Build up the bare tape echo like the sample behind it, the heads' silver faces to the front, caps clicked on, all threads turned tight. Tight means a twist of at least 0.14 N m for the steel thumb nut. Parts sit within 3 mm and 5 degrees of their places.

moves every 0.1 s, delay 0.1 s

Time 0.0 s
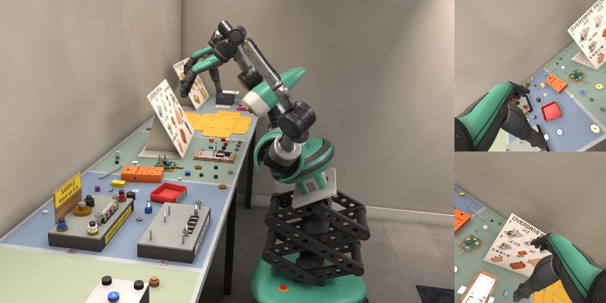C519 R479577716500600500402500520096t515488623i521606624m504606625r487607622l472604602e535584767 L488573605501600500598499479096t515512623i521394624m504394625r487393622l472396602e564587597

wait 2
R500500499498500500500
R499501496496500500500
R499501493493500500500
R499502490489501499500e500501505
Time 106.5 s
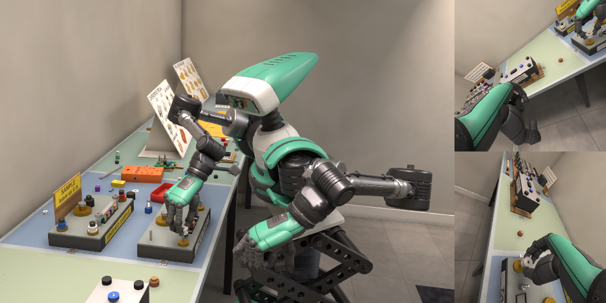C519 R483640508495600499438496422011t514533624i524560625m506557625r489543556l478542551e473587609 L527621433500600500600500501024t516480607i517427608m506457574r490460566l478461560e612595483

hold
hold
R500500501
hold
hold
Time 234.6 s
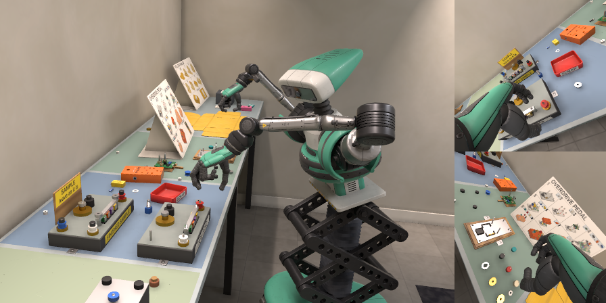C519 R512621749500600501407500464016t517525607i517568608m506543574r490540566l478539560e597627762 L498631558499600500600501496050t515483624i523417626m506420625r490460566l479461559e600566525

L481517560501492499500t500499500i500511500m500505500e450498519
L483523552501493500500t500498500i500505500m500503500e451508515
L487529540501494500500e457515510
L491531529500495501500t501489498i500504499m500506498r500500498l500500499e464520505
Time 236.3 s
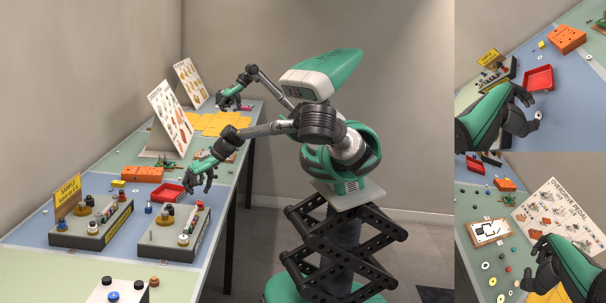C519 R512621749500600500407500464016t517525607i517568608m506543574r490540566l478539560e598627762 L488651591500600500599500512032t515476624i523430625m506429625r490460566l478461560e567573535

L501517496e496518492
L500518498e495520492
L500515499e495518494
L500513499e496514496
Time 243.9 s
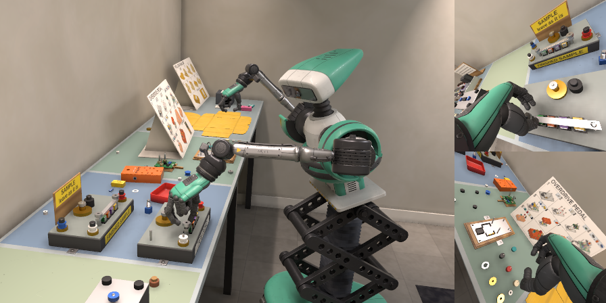C519 R512621750500600500407500464016t517525607i517568608m506543574r490540566l478539560e597627762 L480642521501600499593499537023t514473625i523435626m506437624r490457556l478458551e587589517

L510499480r500503503l501502503
L508500478t495496499m500498501r500503503
L510500484t494494498r500500502
L514500495t496493498r500500502l500500501
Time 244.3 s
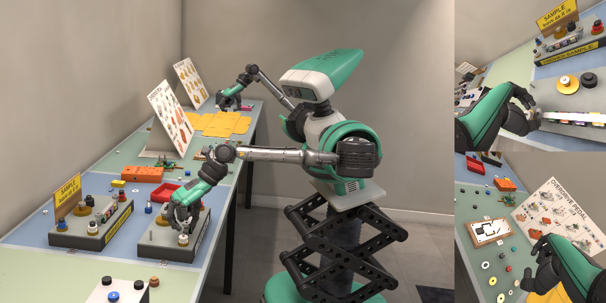C519 R513621750500600500407500464016t517525607i517568608m506543574r490540566l478539560e597627762 L483642514501600500593499537025t515475625i523435626m506435625r490460559l479460554e589590516

L514499505t500498500r500499503l500500503
L509499511r500500504l500501504
L499500519t502501501r500500504
L492501527r500500502l500500502
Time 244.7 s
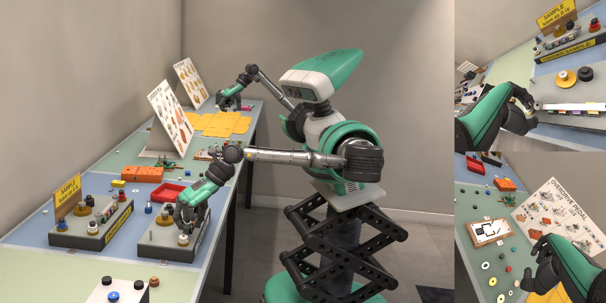C519 R512621749500600500407500464016t517525607i517568608m506543574r490540566l478539560e597627762 L487642515501600499593500537023t514471624i523433626m506435625r490459563l479461557e594592514

L492500530i501504499r500500502l500500501
L496500523i501506499e492499502
L490499505i500502500
L482500486i499500500m500507498
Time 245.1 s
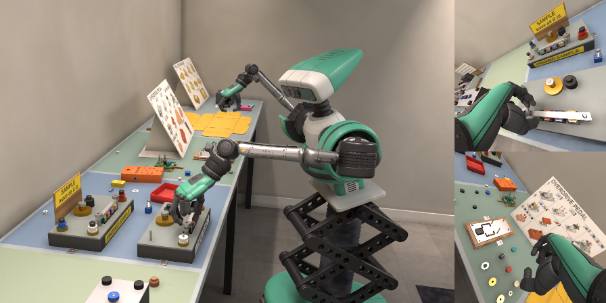C519 R512621750500600500407500464016t517525607i517568608m506543574r490540566l478539560e597627762 L484642525501600499593499537024t515472625i524435625m506432626r490460565l478461559e591590515

L488500479i500499500m500502500
L503501481i500499500l501500501
L509500480t498499499m500499500
L508500477
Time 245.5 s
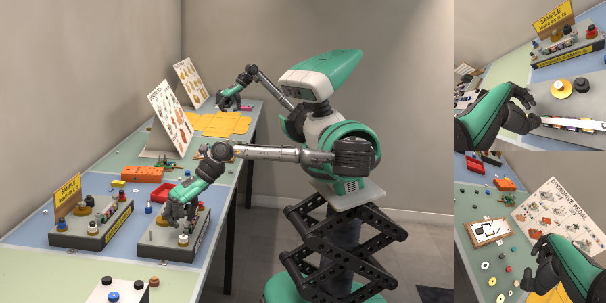C519 R512621750500600500407500464016t517525607i517568608m506543574r490540566l478539560e598627762 L481642518501600500593499537025t521475625i524435625m506435625r490459566l479461559e588590516

L510501483t493494498
L515501495t495492498
L515500505t499497500
L508498511t501500501
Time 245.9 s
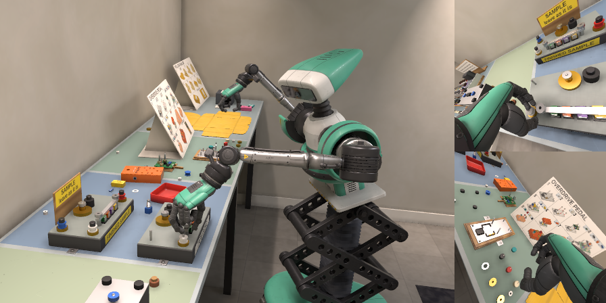C519 R512621749500600501407500464016t517525607i517568608m506543574r490540566l478539560e597627762 L486642513501600500593499537021t513471624i524435626m506435625r491459566l479461559e592592514

L498499520
L491500527
L492500530i500504499
L496500523i500505499m500501500
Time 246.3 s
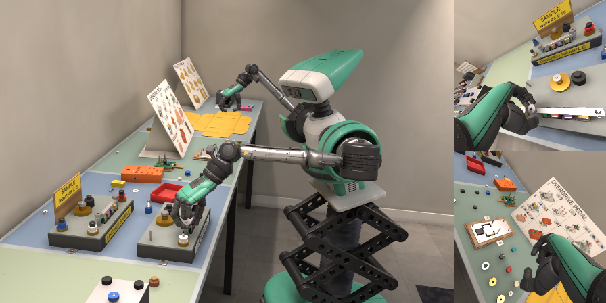C519 R512621749500600501407500464016t517525607i517568608m506543574r490540566l478539560e597627762 L485642520501600499593499537025t515471625i524433626m506431626r491459566l479461559e592591515

L490499505m500506499
L482500486i500501500m500506499
L489500478i500499500m500502499
L503501480i500499500m500499500
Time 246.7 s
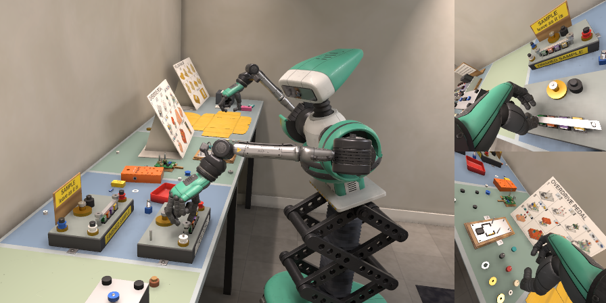C519 R512621750500600500407500464016t517525607i517568608m506543574r490540566l478539560e597627762 L480642521501600499593499537021t515472625i524435625m506435625r491459566l479461559e587588517

L509499480m500499500
L508500478t494498499
L510500483t493494498
L514500495t495492498
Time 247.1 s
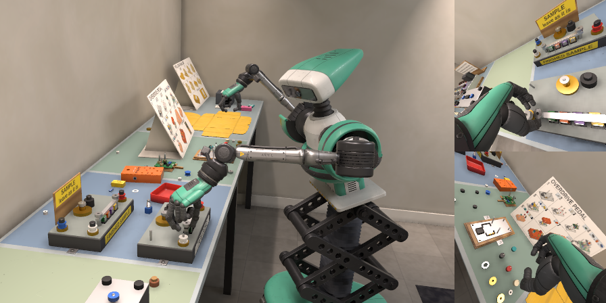C519 R513621750500600500407500464016t517525607i517568608m506543574r490540566l478539560e597627762 L483642514501600500593499537026t516475625i524435625m506435625r491459566l479461559e589590516

L514500505t499498499
L510499509t501500500e508506497
hold
hold
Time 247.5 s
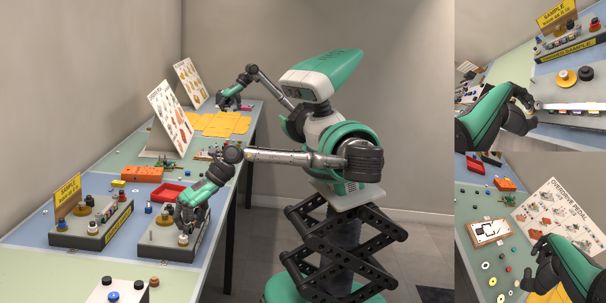C519 R512621749500600500407500464016t517525607i517568608m506543574r490540566l478539560e597627762 L487642515501600499593500537022t514471624i524433626m506435625r490459566l479461559e594592514

Li500502500
Li500503499
hold
L498500508
L492500521i500504500
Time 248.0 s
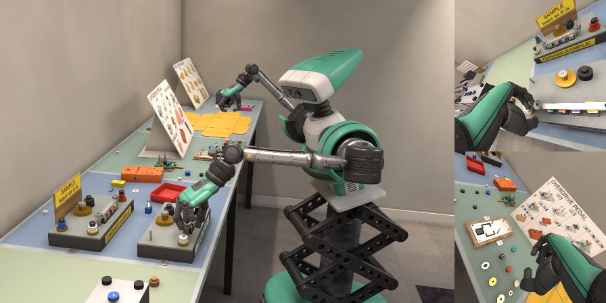C519 R512621749500600501407500464016t517525607i517568608m506543574r490540566l478539560e597627762 L487642515501600499593499537023t515471624i524433625m506435625r491459566l479461559e594592514

L491500529
L495499529i500507499
L494499515
L484499494i500499500m500507498
